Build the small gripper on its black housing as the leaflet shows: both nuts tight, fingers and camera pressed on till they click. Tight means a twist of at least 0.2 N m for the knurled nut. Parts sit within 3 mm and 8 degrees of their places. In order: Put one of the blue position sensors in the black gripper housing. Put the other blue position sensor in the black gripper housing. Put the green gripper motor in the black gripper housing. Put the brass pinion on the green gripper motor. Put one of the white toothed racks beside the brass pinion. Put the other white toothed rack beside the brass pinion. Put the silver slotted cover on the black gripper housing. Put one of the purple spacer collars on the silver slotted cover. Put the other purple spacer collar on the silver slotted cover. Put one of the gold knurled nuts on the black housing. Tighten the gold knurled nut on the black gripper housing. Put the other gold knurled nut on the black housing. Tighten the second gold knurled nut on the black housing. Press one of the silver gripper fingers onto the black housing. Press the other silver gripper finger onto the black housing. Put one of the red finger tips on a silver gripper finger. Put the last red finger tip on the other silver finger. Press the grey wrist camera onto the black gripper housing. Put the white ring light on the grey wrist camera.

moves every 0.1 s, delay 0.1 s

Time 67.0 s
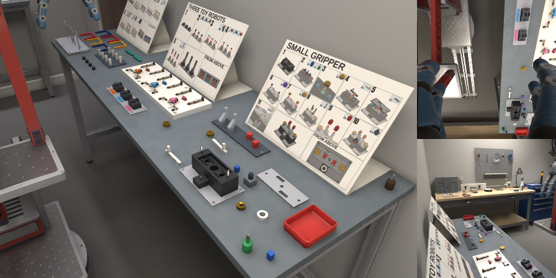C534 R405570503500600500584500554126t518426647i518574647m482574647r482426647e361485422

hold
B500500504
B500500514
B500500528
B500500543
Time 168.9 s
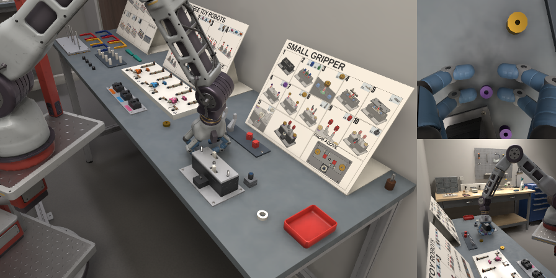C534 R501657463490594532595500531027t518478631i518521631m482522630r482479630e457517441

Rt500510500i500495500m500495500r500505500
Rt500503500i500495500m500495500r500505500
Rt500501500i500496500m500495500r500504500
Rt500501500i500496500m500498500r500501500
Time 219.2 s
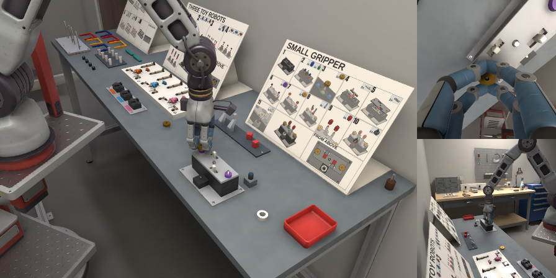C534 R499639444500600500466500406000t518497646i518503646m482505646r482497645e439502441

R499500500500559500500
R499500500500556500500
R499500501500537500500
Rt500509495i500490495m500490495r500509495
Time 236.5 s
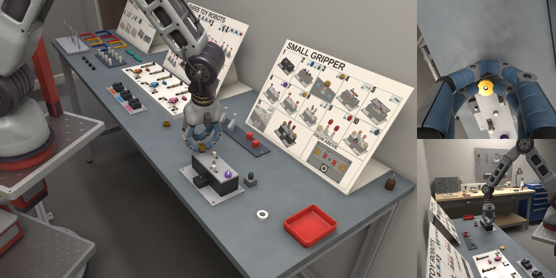C534 R498638447494598520596500529000t519497645i518506646m482515646r482482646e441504436

R501499500500507500500
R501500500500513500500
R502500500500517500500
R502499500500516500500
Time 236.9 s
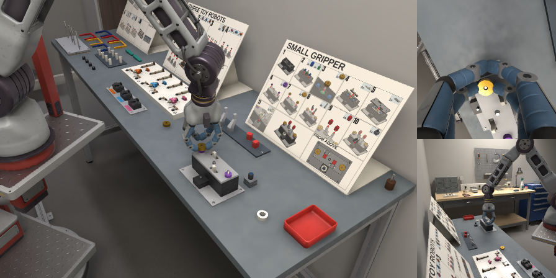C534 R499638447495598521598500522000t519497645i518506646m482515646r482482646e441504436

R501499500500510500500
hold
R500500500500502500500
hold
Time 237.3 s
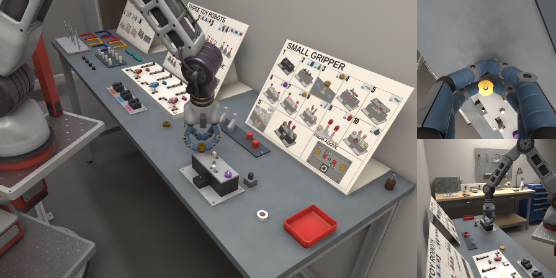C534 R499638447498598522600500508000t519497645i518506646m482515646r482482646e441503436

R500500500500502500500
R501499500500507500500
R501499500500513500500
R502500500499516500500
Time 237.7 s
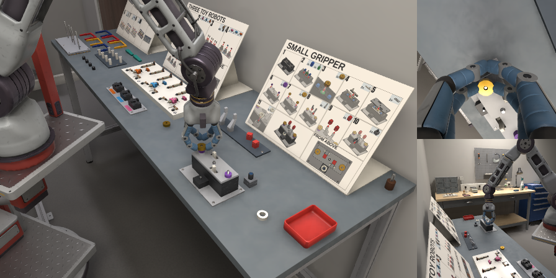C534 R499638447499598522600500505000t519497645i518506646m482515646r482482646e440503436

R501500499499516500500
R501499499500511500500
hold
R500500500
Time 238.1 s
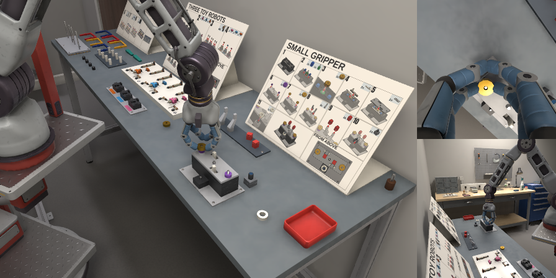C534 R500638447503598521599500486000t519497645i518506646m482515646r482482646e439502436

hold
R500500500500502500500
R501499500500508500500
R501499500500514500500
R501500499500517500500
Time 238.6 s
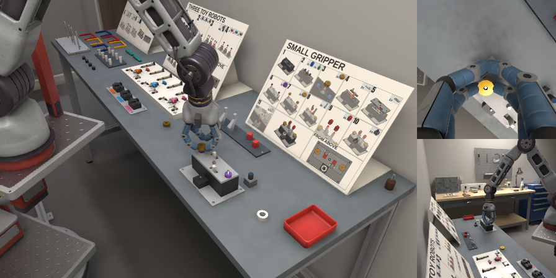C534 R500638447504598521598500482000t519497645i518506646m482515646r482482646e439502436

R501500499500516500500
R501500499500511500500
R500500500
hold
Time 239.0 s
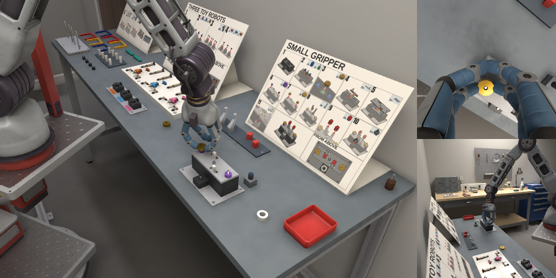C534 R501638447508598520593500464000t519497645i518506646m482515646r482482646e438502436

hold
R500500500500508500500
R501500499500514500500
R501500499500517500500
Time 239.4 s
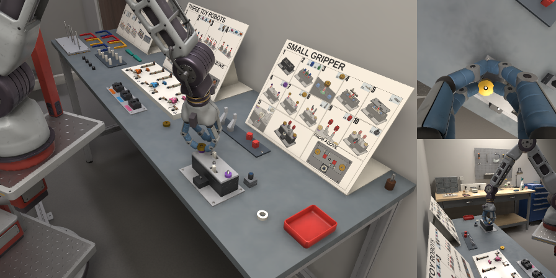C534 R501638447509598520592500461000t519497645i518506646m482515646r482482646e438501436

R501500499500517501500
R501500499500512501500
hold
hold
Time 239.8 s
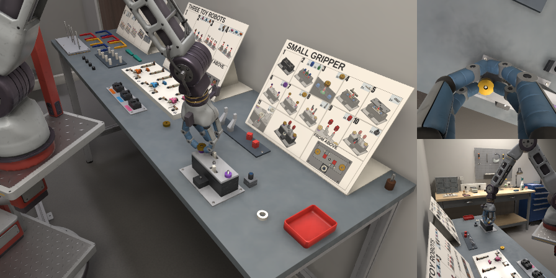C534 R501638446511598518583501444000t519497645i518506646m482515646r482483645e437501436

Rm500454466
Rt499531477i500456463m500455467r500546469
Rt499521486i500467476m500464478r500536479
Rt500499497i500493494m500487494r500514495
Rt500482501i500515500m500506500r500496500
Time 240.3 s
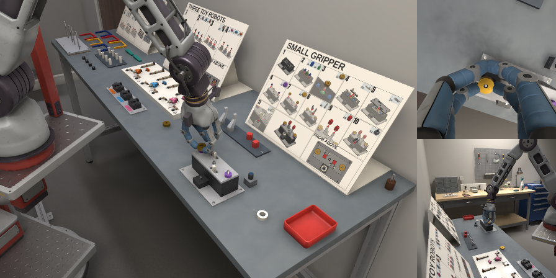C534 R501638446512598518582501442000t518496645i518506646m482515646r482483645e437501436

Rt500482501i500518501m500508500r500494501
Rt500486502m500508501r500494501
Rm500506501r500495501
Rm500502501r500499501
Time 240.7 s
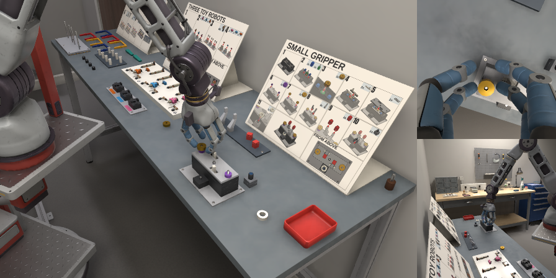C534 R502638446512598518582501442027t518478646i518521646m482523646r482477646e437501437

R500499500m500499500
R499494500r500501500
R499488500
R500485500
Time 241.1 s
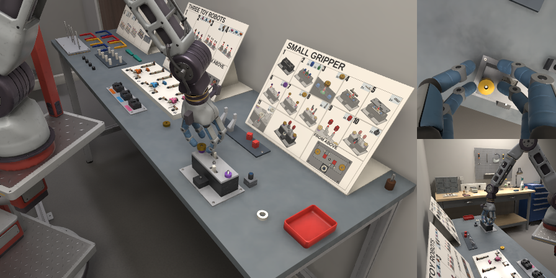C534 R501637446512598518582501442030t518477646i518523646m482523647r482476647e436500437

R501486500
R500492500
hold
R500500500
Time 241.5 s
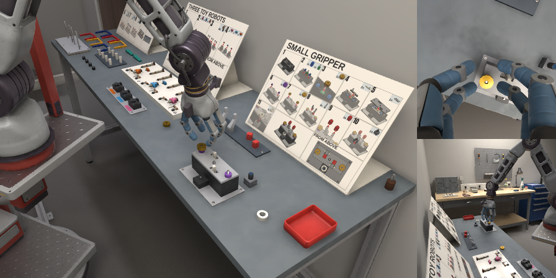C534 R502632446512598518582501442030t518477646i518523646m482523647r482477647e433498437

hold
R499499501t500501500i500499500m500498500r500502500
R497495504499497500500t500504500i500496500m500496500r500504500
R494491511498493500500t500508498i500489497m500488496r500513496
R487492524498486501500t500501500i500500501m500499500r500502500
R480496537497478502500t500500501i500500501m500500501
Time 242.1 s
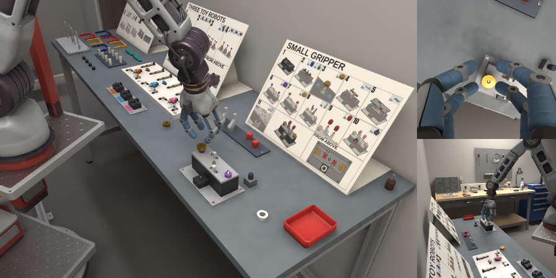C534 R500630448511598517584500446021t518481646i518519646m482519646r482482646e431497438

R473499547495471502500r500496502
R469500554494467502500
R467500556494466501500
R467501556494465501500
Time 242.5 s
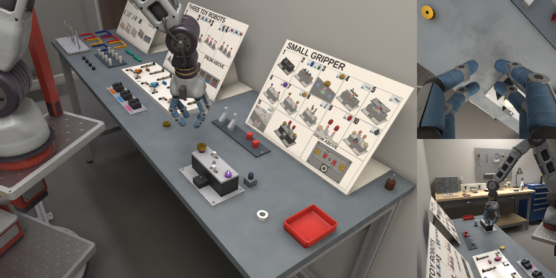C534 R490629466503599513598500481022t518481647i518519647m482519647r482481647e427495447

R466501555494465500500
R466503553494466499500
R469510548495469499500
R475520540496474499500
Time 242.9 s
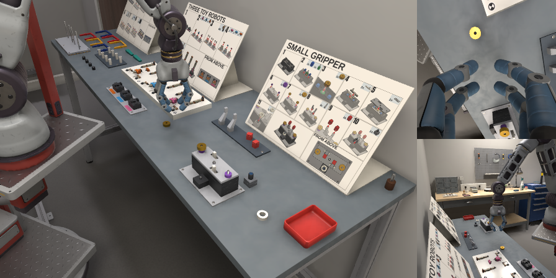C534 R476630488499600504596499529022t518481647i518519647m482519647r482481647e421495459

R484529526498483499500
R492533513500491499500
R498532505500497500500
R499524501
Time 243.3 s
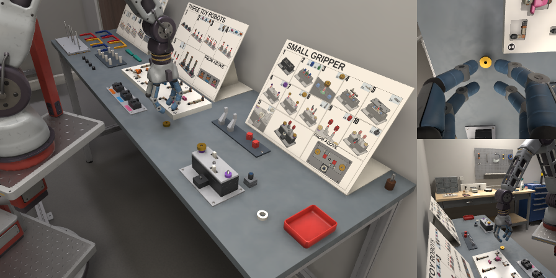C534 R469640500500600500584500554022t518481647i518519647m482519647r482481647e424499469

R500513500
hold
hold
hold
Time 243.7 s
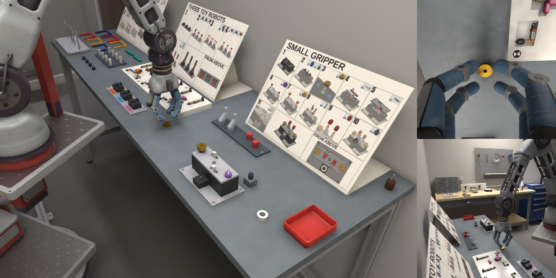C534 R468647500500600500584500554022t518481647i518519647m482519647r482481647e429502473

R500507498
R501514496
R501519496
R500517498
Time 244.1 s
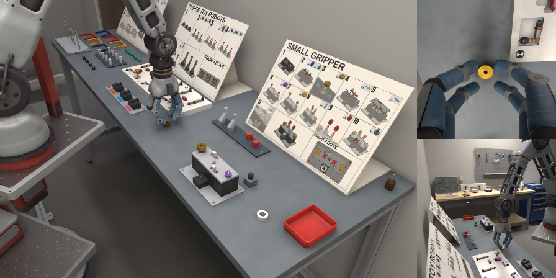C534 R469650499500600500584500554022t518481647i518519647m482519647r482481647e431504473

R500511500
hold
hold
Ri500503501
Rt500503500i500501501m500497500r500503500
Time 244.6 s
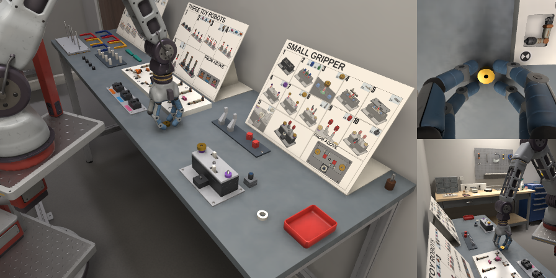C534 R469654499500600500584500554019t518481647i518517646m482519647r482481647e433506475

Rt500506500i500497501m500494500r500506500
Rt500506500
Rt500506500i500496501m500494500r500506500
Rt500506500i500495500m500494500r500506500
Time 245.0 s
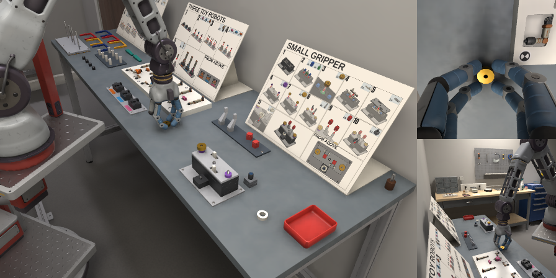C534 R469654499500600500584499554011t518487647i518514647m482514647r482486647e433506475

Rt500506500i500495500m500494500r500506500
R500500500500500500500t500506500i500494500m500494500r500506500
R500500500i500495500m500495500r500506500
Rt500501499m500498499r500502499
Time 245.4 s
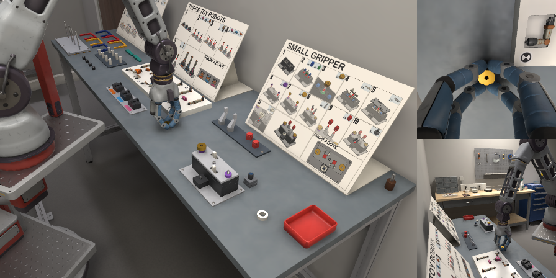C534 R468654499500600500584500554000t518494647i518509647m482507647r482492647e434506475

Rt500505498i500494497m500493497r500507497
R501499500t500508496i500490495m500489495r500511495
R500498500t500511495i500485493m500484493r500516493
R500497500r500515493
